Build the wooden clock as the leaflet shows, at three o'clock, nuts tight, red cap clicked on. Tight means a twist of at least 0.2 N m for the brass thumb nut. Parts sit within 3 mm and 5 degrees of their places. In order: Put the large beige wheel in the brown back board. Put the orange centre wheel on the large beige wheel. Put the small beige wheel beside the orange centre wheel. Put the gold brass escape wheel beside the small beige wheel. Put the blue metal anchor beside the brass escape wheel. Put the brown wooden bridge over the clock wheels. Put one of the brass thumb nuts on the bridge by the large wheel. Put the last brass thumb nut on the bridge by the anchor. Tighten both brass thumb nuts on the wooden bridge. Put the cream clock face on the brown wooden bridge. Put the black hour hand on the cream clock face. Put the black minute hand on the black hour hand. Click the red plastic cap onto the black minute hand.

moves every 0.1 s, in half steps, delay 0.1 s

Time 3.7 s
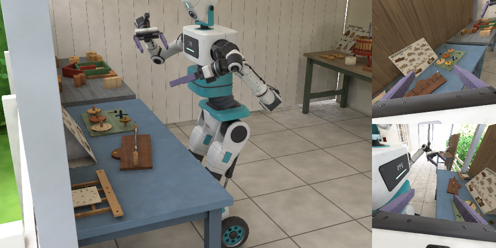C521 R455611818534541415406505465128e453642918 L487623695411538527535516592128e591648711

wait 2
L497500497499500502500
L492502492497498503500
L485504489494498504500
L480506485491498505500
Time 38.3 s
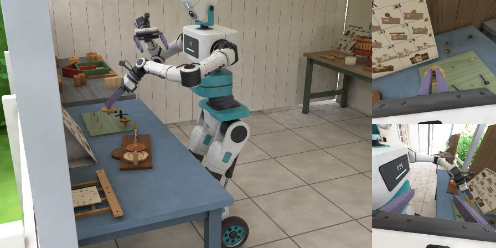C521 R455611818534541415406505465128e453642918 L404664734431571487481499598012e508615691

L559496408498492499500
L559496408500490500500
L559496408500490500500
L558496410500492500500e586480476
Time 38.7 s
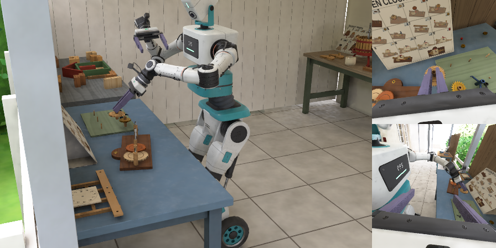C521 R455611818534541415407505465128e453642918 L417662714432571482474500597012e528614683

L557496409501492498500
L556496411501490498500
L553496416500492500500
L550500424498492499500
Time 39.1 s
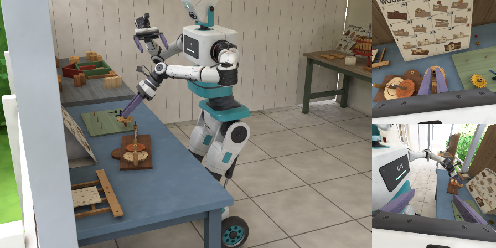C521 R455611818534541415406505465128e453642918 L429662694433571478468499595012e546611681

L544504432498492499500
L534508447
L523514462500496500500
L514512478
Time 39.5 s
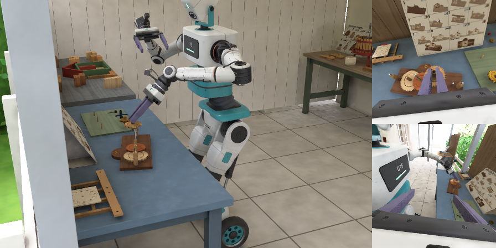C521 R455611818534541415406505465128e453642918 L438663681434571475464500593012e556610681

hold
L501502498
hold
hold
L500502500
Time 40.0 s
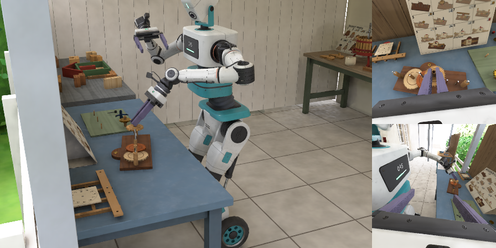C521 R455611817534541415406505465128e453642918 L439664679434571474463500593012e557610681

L500506500
L500508500
L500510500
L500510500
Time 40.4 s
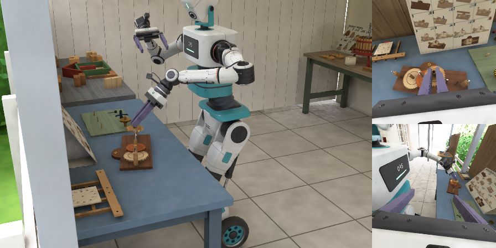C521 R455611818534541415406505465128e453642918 L439666679435571474463500593012e556610681

L500512500
L500512500
L500512500
L500512500
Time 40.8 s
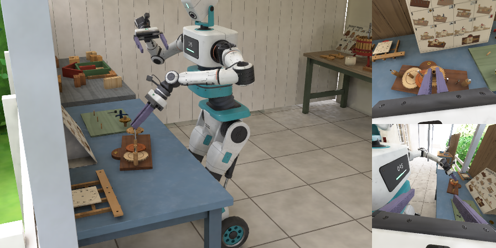C521 R455611818534541415406505465128e453642918 L439668679434571474463500593013e556611681

L500510500
L499510502
L499512502
L500512500
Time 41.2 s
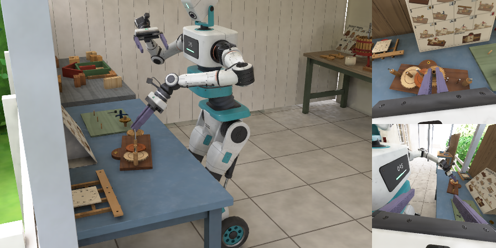C521 R455611818534541415406505465128e453642918 L439670679435571474463500593012e556611681

L500510500
L500510500
L500512500
L500512500
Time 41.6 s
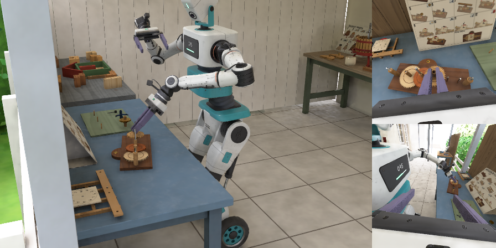C521 R455611818534541415406505465128e453642918 L439673679434571474463500593012e556612681

L500512500
L500512500
L500512500
L500512500
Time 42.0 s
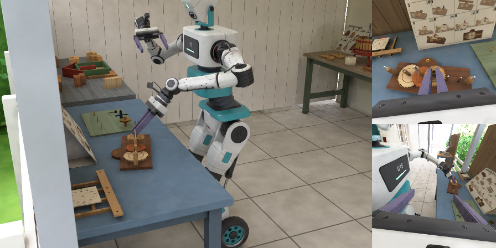C521 R455611818534541415406505465128e453642918 L439676679434571474463500593012e555613681

L500510500
L500510500
L500512500
L500512500
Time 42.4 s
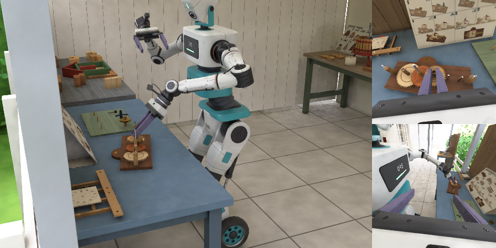C521 R455611818534541415406505465128e453642918 L439678679434571474463500593012e555613681

L500512500e494494499
L500510500e496498500
L500506500e500500500
L500504500
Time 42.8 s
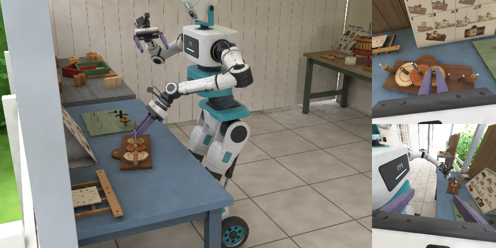C521 R455611818534541415406505465128e453642918 L439680679434571474463500593013e554613681

hold
hold
L500504500500500500522
hold
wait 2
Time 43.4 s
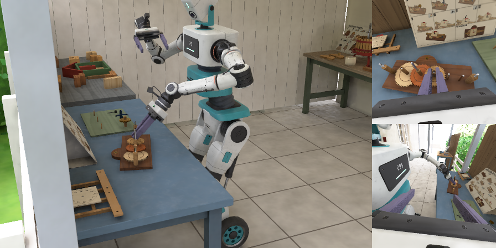C521 R455611818534541415406505465128e453642918 L439680679434571474463500593029e554613681

hold
L500498500
L500494500
L500480500
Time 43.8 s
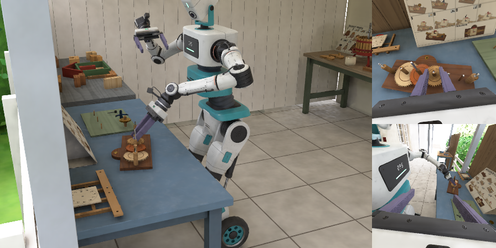C521 R455611817534541415406505465128e453642918 L439680679434571474463500593034e554613681

L499462502
L497444512
L489436530500502500500
L481448559500506500500
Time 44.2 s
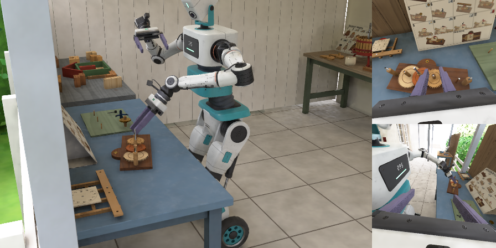C521 R455611817534541415406505465128e453642918 L438669682434571474464500593034e555611681

L475466583500508500500
L474482596501506498500
L473492597500506500500e436508501
L471502598500508500500e431504503
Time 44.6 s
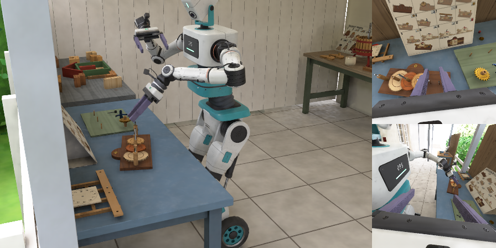C521 R455611818534541415406505465128e453642918 L433664702433571478469500595034e544612681

L471506598500508500500
L473506597500508500500
L474506596500508500500
L474508591500508500500
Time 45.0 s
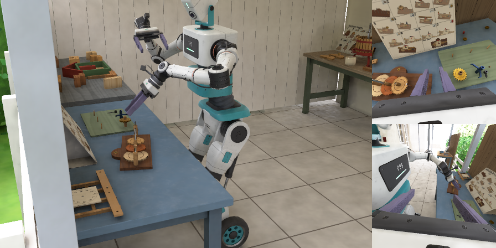C521 R455611817534541415406505465128e453642918 L427665723432571482474501597034e527615684

L476510586502506501500
L480512572502506501500e441510525
L484512558500506500500
L489514541
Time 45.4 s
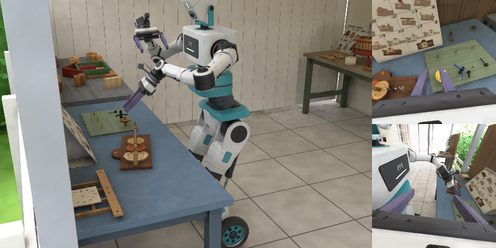C521 R455611818534541415406505465128e453642918 L422668739431571485479500598034e513618689

L493516525
L497510512
hold
hold
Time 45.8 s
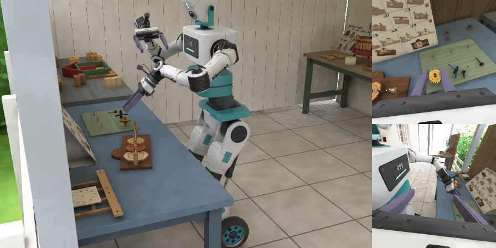C521 R455611818534541415406505465128e453642918 L421670743431571485479500598034e510620691

L496514498
L494526499
L492532499500502500500
L492532499
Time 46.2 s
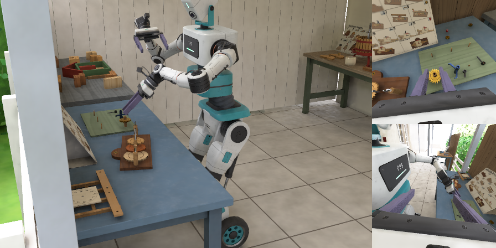C521 R455611817534541415406505465128e453642918 L420674743431571485479500598034e510622691

L494526499
L496518500
L496510498
L500504500501500498500
